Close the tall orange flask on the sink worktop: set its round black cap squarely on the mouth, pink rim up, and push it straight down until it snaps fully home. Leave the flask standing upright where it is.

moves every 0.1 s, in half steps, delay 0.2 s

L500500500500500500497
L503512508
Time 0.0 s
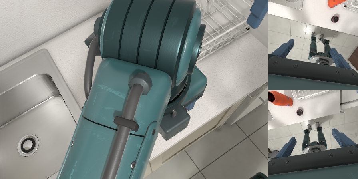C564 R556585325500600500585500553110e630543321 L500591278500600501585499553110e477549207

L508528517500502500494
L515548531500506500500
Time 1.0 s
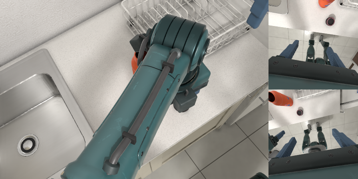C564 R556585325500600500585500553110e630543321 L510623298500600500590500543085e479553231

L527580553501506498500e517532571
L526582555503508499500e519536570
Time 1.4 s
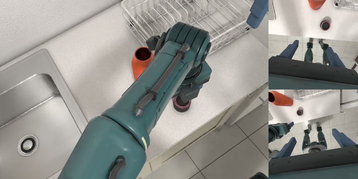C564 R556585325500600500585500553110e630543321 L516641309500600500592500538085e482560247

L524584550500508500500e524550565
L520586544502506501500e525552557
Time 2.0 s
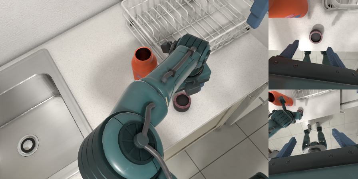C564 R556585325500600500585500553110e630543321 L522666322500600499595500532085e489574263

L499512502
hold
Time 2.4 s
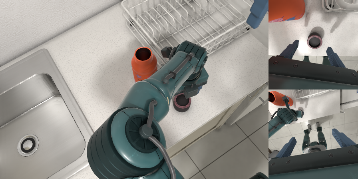C564 R556585325500600500585500553110e630543321 L522672323500600500595500532085e490579267

L504514502e497516503
L508530501500502500495e495534507
L508546501
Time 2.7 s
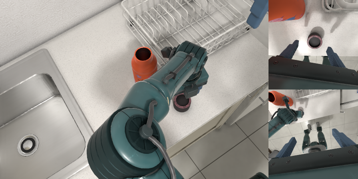C564 R556585325500600500585500553110e630543321 L522672323500600500595500532085e490579267

L505556502500500500494
L504550502
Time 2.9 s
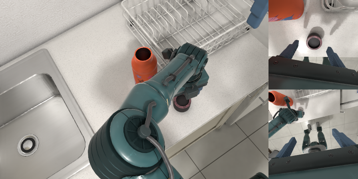C564 R556585325500600500585500553110e630543321 L523675323500600500595500532082e489582267

L503536499
L500518500
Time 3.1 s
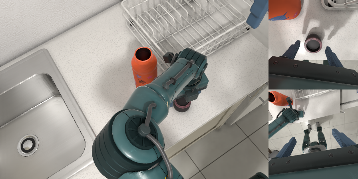C564 R556585325500600500585500553110e630543321 L523681324500600500595500531076e490586269

hold
hold
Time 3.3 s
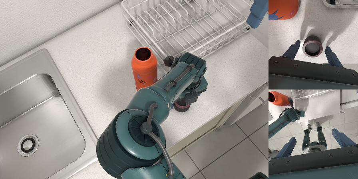C564 R556585325500600500585500553110e630543321 L524686323500600500595500531076e490590270

L500500500500500500473
hold
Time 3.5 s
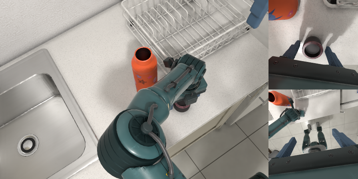C564 R556585325500600500585500553110e630543321 L524686323500600500595500531076e490590270

hold
hold
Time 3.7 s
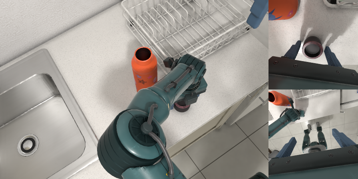C564 R556585325500600500585500553110e630543321 L524686324500600500595500531067e490590270

hold
hold
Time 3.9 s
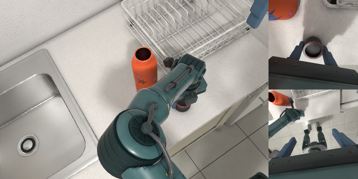C564 R556585325500600500585500553110e630543321 L524686324500600500595500531053e490590270

hold
hold
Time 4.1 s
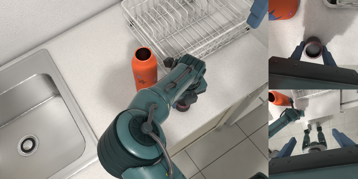C564 R556585325500600500585500553110e630543321 L524686324500600500595500531051e490590270

L500474500
L500446500
L499418502e496448485
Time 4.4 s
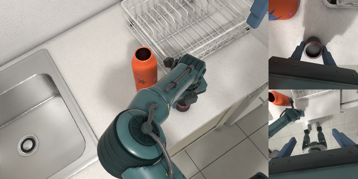C564 R556585325500600500585500553110e630543321 L524685323500600500595500531051e490589269

L497402501500498500500e496442481
L497390503e495440476
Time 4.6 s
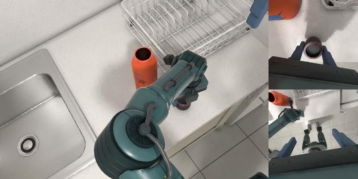C564 R556585326500600500585500553110e630543321 L523680324500600500595500532051e489587268

L496392500e496446474
L496390500498498499500e498450475
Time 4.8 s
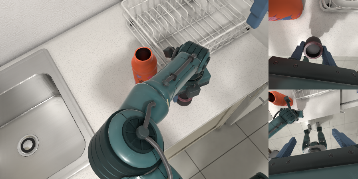C564 R556585325500600500585500553110e630543321 L523670324500600501595500532051e489580266

L496390500e502452477
L494390504500498500500e505454478
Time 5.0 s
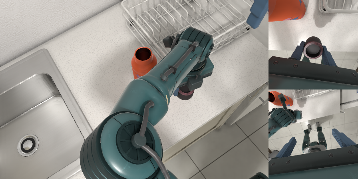C564 R556585325500600500585500553110e630543321 L523655324500600500594500533051e488571262

L491392505500498500500e507460479
L483394508e510464483
